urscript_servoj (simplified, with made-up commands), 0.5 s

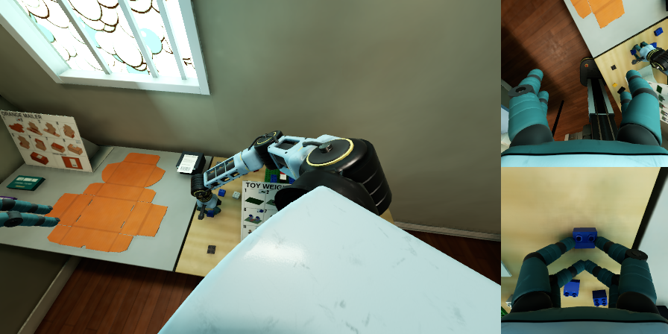R joints 46 33 -88 74 -123 60 -163, 433 -185 804, 0 0 -100, 85 53 0, 24, tips 19 -19 129, 19 21 130, -19 5 125, -19 -5 125. L joints 111 42 -93 101 -73 98 -31, 458 153 1266, 0 0 -100, 0 -100 0, 112, tips 19 66 131, 19 -66 131, -19 -66 131, -19 66 131. Torso joints 873. Base. Head -52 54. Camera 100 -58 1563, 36 -46 -81, -79 -62 0
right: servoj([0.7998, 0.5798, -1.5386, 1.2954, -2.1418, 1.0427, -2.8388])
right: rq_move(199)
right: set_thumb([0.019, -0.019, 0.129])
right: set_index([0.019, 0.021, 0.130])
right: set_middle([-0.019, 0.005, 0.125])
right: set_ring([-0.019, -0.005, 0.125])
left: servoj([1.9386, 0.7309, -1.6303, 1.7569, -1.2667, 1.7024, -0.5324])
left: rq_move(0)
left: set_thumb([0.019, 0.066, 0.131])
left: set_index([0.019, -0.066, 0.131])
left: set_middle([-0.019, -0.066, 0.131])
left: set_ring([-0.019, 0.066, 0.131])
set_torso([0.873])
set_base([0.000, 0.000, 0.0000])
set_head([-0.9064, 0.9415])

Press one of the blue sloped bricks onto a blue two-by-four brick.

right: servoj([0.8604, 0.7674, -1.4619, 1.5965, -2.1149, 1.2065, -2.5076])
right: rq_move(232)
right: set_thumb([0.019, 0.010, 0.115])
right: set_index([0.019, -0.024, 0.101])
right: set_middle([-0.019, -0.021, 0.107])
right: set_ring([-0.019, 0.021, 0.106])
set_base([0.000, 0.000, 0.0001])
set_head([-0.9040, 0.9408])
